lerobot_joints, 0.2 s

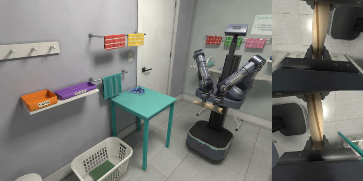R joints -22 44 7 104 -32 47 -36, 414 -20 83, -1 0 -100, 100 -2 -1, 31. L joints -10 38 10 110 -37 45 -44, 417 99 82, 0 0 -100, -100 2 0, 30. Torso joints 442. Base. Camera 1800 430 796, -65 -64 -40, -71 71 1
{"right_j1.pos": -22.1, "right_j2.pos": 44.1, "right_j3.pos": 7.4, "right_j4.pos": 104.4, "right_j5.pos": -32.1, "right_j6.pos": 46.6, "right_j7.pos": -35.6, "right_grip.pos": 28, "left_j1.pos": -9.6, "left_j2.pos": 37.8, "left_j3.pos": 9.9, "left_j4.pos": 110.3, "left_j5.pos": -36.7, "left_j6.pos": 45.1, "left_j7.pos": -44.4, "left_grip.pos": 27, "t1.pos": 442.3, "forward.pos": 0.0, "left.pos": 0.0, "turn_left.pos": 0.0}

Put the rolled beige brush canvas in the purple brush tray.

{"right_j1.pos": -22.1, "right_j2.pos": 44.0, "right_j3.pos": 7.4, "right_j4.pos": 104.4, "right_j5.pos": -32.1, "right_j6.pos": 46.5, "right_j7.pos": -35.5, "right_grip.pos": 25, "left_j1.pos": -9.6, "left_j2.pos": 37.8, "left_j3.pos": 10.0, "left_j4.pos": 110.2, "left_j5.pos": -36.6, "left_j6.pos": 45.2, "left_j7.pos": -44.5, "left_grip.pos": 24, "t1.pos": 442.3, "forward.pos": 5.1, "left.pos": 6.0, "turn_left.pos": -1.0}
